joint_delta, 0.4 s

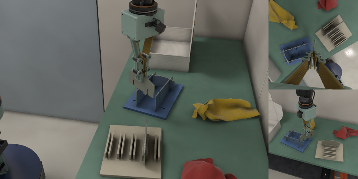R joints -1 38 103 -1 39 41, 792 7 179, 0 -1 -100, -63 -78 1, 3. Torso joints 162. Camera 937 -884 743, -15 81 -57, 98 19 1

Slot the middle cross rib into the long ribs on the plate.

R446520460513513372497
